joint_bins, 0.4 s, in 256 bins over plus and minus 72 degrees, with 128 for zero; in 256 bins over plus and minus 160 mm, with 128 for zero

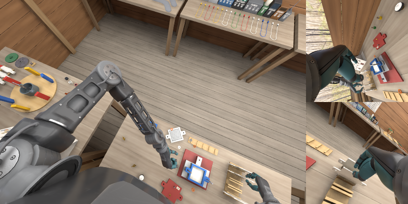R joints 28 84 -101 74 -117 -23 -150, 270 -638 151, 0 2 -100, 100 2 0, 12, tips 16 36 122, 21 60 124, 4 64 124, -12 67 122. L joints 72 13 -130 113 2 -1 -13, 174 -140 285, 24 -73 -64, 95 31 0, 29, tips 15 -16 124, 15 -77 126, 7 -44 74, -10 -41 66. Torso joints 736. Base. Camera 208 24 993, 30 15 -94, 44 -90 0

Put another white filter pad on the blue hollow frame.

128 126 128 125 127 127 129 62 128 128 128 128 128 128 128 128 128 128 128 128 128 128 128 128 128 128 128 78 128 128 128 128 128 128 128 128 128 128 128 128 128 128 128 128
